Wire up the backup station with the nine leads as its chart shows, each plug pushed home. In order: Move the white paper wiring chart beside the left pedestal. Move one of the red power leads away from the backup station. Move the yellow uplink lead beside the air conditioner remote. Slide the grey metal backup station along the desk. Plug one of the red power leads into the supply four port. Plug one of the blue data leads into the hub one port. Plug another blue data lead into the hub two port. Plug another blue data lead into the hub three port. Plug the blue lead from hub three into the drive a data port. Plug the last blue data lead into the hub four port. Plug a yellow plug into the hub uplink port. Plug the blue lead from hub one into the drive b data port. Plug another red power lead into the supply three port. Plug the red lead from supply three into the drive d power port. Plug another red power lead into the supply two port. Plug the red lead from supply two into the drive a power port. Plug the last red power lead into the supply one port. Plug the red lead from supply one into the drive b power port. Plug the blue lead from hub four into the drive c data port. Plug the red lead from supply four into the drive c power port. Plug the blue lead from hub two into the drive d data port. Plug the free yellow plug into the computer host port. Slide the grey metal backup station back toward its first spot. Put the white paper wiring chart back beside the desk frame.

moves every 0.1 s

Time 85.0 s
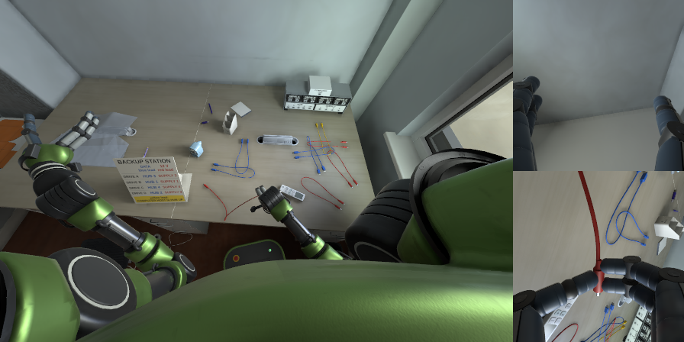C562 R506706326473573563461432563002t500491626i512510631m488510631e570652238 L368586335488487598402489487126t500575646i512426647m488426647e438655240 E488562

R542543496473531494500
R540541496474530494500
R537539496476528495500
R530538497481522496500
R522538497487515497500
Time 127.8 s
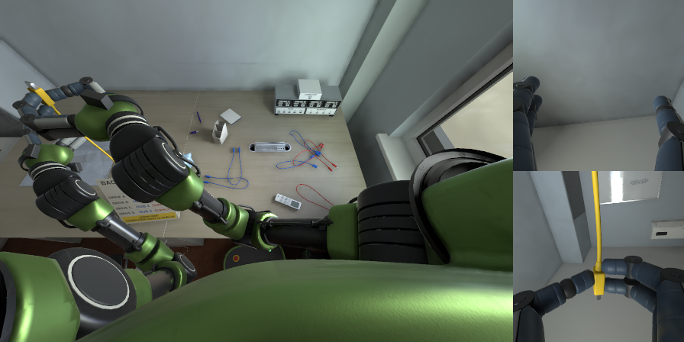C562 R412551309403484520480498402005t500489629i512511630m488511630e497636272 L368586335488486598402489487126t500575646i512426647m488426647e439655240 E488562

R502564498
R502565498
R502565498501500500500
R502565498502500499500
R502566498502499498500
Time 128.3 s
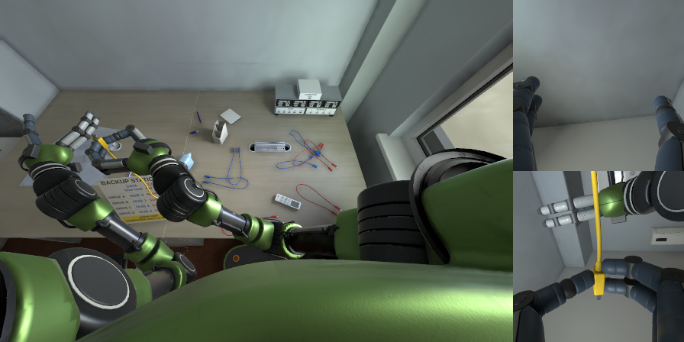C562 R412581308404484521479499402005t500489629i512511630m488511630e520649266 L368586335488486598402489487126t500575646i512426647m488426647e439655240 E488562

R504566499501498497500
R508566500500498496500
R514566502499499494500
R523566504498501492500
R532566507497502490500
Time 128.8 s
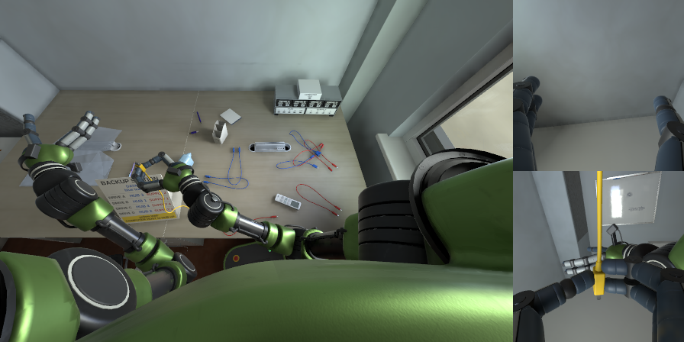C562 R417612310402492520480499402005t500489629i512511630m488511630e541655261 L368586335488487598402489487126t500575646i512426647m488426647e439655240 E488562

R539564509495504489500
R544562511493505489500
R546560511488507491500
R547560512482510493500
R547559512475513497500
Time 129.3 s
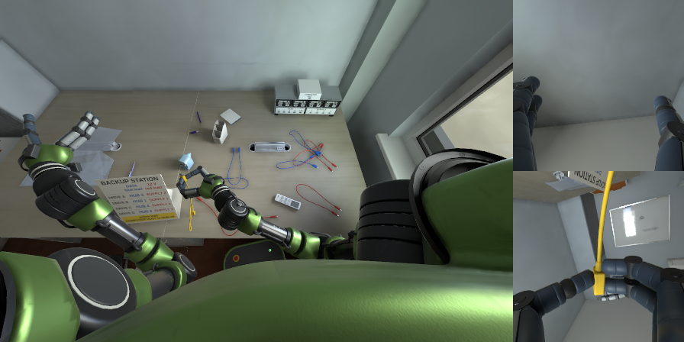C562 R437641315405511529469485406005t500489629i512511630m488511630e561655255 L368586335488486598402489487126t500575646i512426647m488426647e438655240 E488562

R547558512469516500500t500507496i500493496
R548557511466520502500t500508496i500492496m500494497
R548556511465522502500t500509494i500491495m500493496
R548555511466525502500t500509495
R547555512467526502500
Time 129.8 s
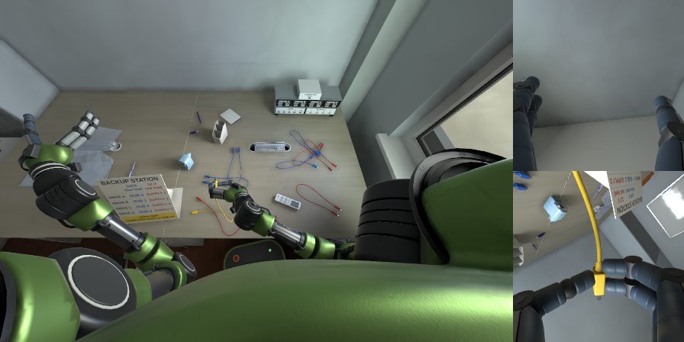C562 R456664321415526546447445435005t500489628i512511630m488511630e572653250 L368586335488487598402489487126t500575646i512426647m488426647e438655240 E488562

R546554511468528501500t500509494i500492496m500492496
R545554511469529500500
R545552511470531500500
R544551511471532499500
R543549511473533498500
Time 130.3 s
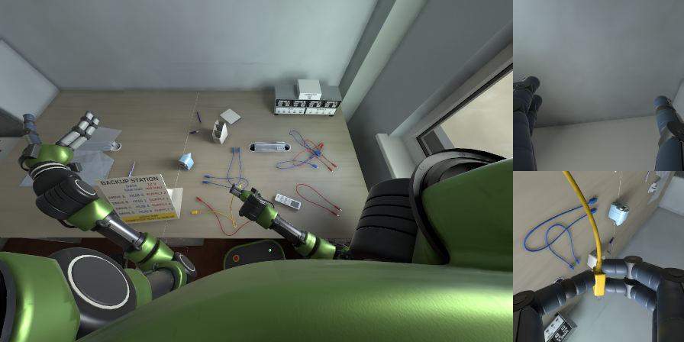C562 R479692328444555562432427503005t500489628i512511630m488511630e571653247 L368586335488487598402489487126t500575646i512426647m488426647e438655240 E488562

R542549512474533497500
R542548512474533496500
R541546512474534495500
R540544511474534494500
R539543512474533493500
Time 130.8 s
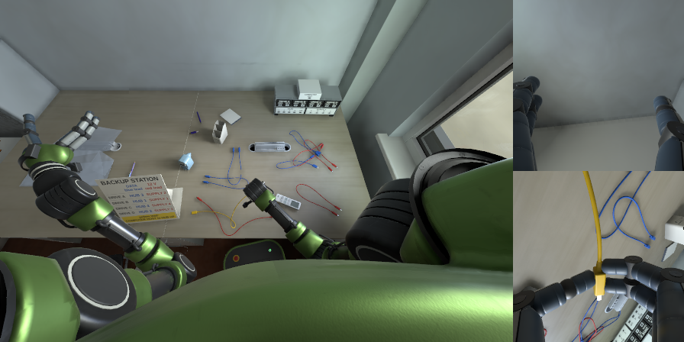C562 R499714334481582554446445564005t500489628i512511630m488511630e560655251 L368586335488487598402489487126t500575646i512426647m488426647e438655240 E488562

R537541512475531493500
R534539511477528493500
R528538508481523494500
R521538505486516495500
R512536502492509497500
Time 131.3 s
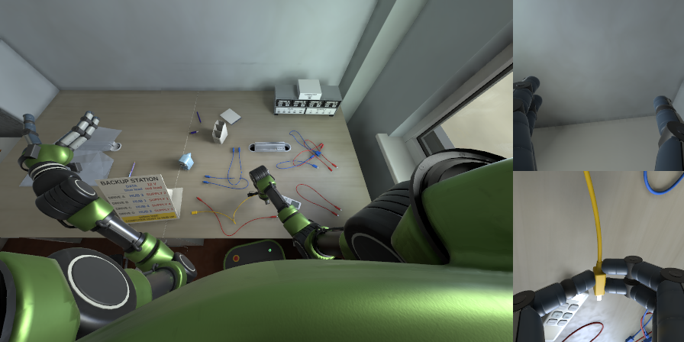C562 R512733337505596529471474592005t500489628i512511630m488511630e548655265 L368586334488487598402489487126t500575646i512426647m488426647e438655240 E488562

R506532500496504498500
R503520499
R501509500
Rt500507496i500493497m500494497
Rt500506497i500494497m500495497
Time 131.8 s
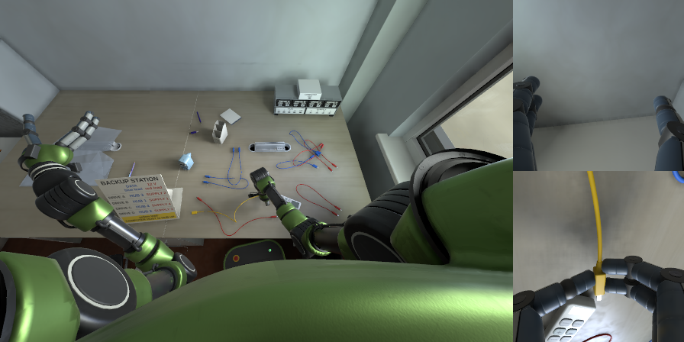C562 R513740338507596527473476593005t500489628i512511630m488511630e546655269 L368586334488486598402489487126t500575646i512426647m488426647e438655240 E488562

hold
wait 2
R500499499
R499499499
hold
hold
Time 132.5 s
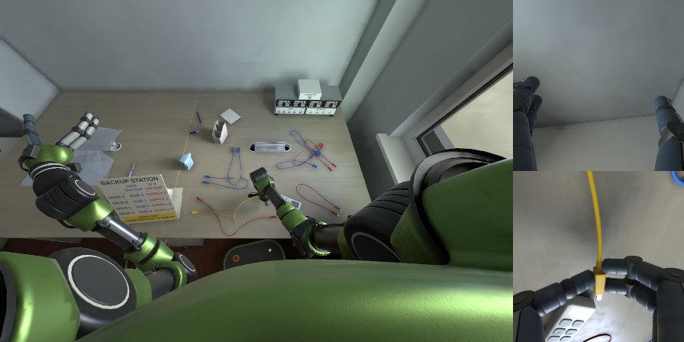C562 R512740338507596527473476593005t500489628i512511630m488511630e546655269 L368586334488486598402489487126t500575646i512426647m488426647e438655240 E488562

R500500500
hold
hold
R501504499
R502509499500501501500
